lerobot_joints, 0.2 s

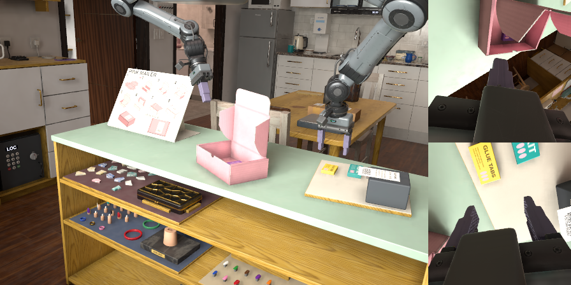R joints 45 57 -93 102 -38 -34 104, 366 -281 122, 20 6 -98, 23 -97 -1, 72. L joints 18 68 -64 126 -50 -13 111, 209 176 225, -13 -52 -85, -20 -82 53, 0. Torso joints 647. Base. Camera -761 -889 509, 66 69 -30, 73 -68 4
{"right_j1.pos": 44.8, "right_j2.pos": 57.1, "right_j3.pos": -93.1, "right_j4.pos": 102.4, "right_j5.pos": -37.9, "right_j6.pos": -34.0, "right_j7.pos": 104.2, "right_grip.pos": 77, "left_j1.pos": 18.4, "left_j2.pos": 67.8, "left_j3.pos": -63.8, "left_j4.pos": 125.9, "left_j5.pos": -49.8, "left_j6.pos": -12.7, "left_j7.pos": 110.9, "left_grip.pos": 0, "t1.pos": 646.8, "forward.pos": 0.0, "left.pos": 0.0, "turn_left.pos": 0.0}

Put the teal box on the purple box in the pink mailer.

{"right_j1.pos": 46.9, "right_j2.pos": 53.8, "right_j3.pos": -91.7, "right_j4.pos": 93.1, "right_j5.pos": -39.0, "right_j6.pos": -27.6, "right_j7.pos": 97.7, "right_grip.pos": 77, "left_j1.pos": 18.4, "left_j2.pos": 67.9, "left_j3.pos": -63.8, "left_j4.pos": 126.0, "left_j5.pos": -49.8, "left_j6.pos": -12.7, "left_j7.pos": 110.9, "left_grip.pos": 0, "t1.pos": 646.7, "forward.pos": -0.1, "left.pos": 0.1, "turn_left.pos": 0.0}
